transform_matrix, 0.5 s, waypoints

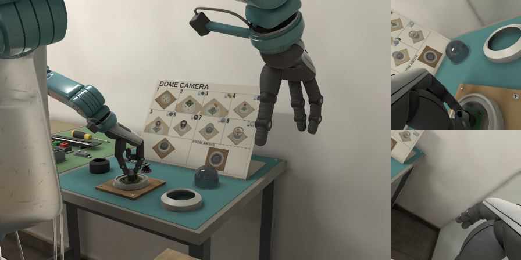R 313 -473 274, 0 0 -100, 100 0 0, 96, tips 15 -12 123, 21 106 124, 4 106 125. L 414 67 51, 0 1 -100, -93 37 0, 2, tips 15 -35 124, 16 -60 125, 7 -44 65. Base. Camera -136 -744 392, 68 69 -23, 71 -70 1
right matrix: -0.001 1.000 0.000 0.313 1.000 0.001 0.002 -0.473 0.002 0.000 -1.000 0.274; gripper: 0.096; thumb: 0.015 -0.012 0.123; index: 0.021 0.106 0.124; middle: 0.004 0.106 0.125
left matrix: -0.371 -0.929 0.002 0.414 -0.929 0.371 0.010 0.067 -0.010 0.002 -1.000 0.051; gripper: 0.002; thumb: 0.015 -0.035 0.124; index: 0.016 -0.060 0.125; middle: 0.007 -0.044 0.065
base: 0.000 0.000 0.000

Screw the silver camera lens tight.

right matrix: -0.001 1.000 0.000 0.313 1.000 0.001 0.001 -0.473 0.001 0.000 -1.000 0.274
left matrix: -0.923 -0.386 -0.001 0.412 -0.386 0.923 0.003 0.066 0.000 0.004 -1.000 0.051; gripper: 0.000; thumb: 0.016 -0.050 0.119; index: 0.017 -0.047 0.121; middle: 0.007 -0.044 0.063
